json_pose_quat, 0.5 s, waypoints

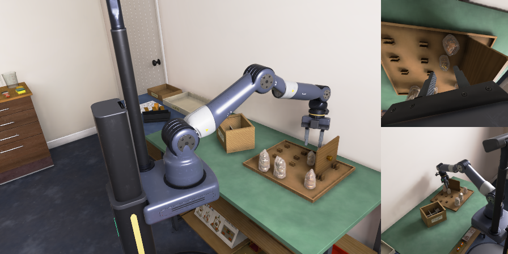R 666 -32 103, -19 -15 -97, 60 -80 0, 45. Base. Camera -238 -882 782, 33 84 -43, 91 -40 -9
{"arm": {"position": [0.666, -0.032, 0.103], "rotation": [0.039, 0.943, 0.311, -0.114], "gripper": 0.045}, "base": [0.000, 0.000, 0.000]}

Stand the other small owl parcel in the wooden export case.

{"arm": {"position": [0.658, -0.039, 0.063]}}
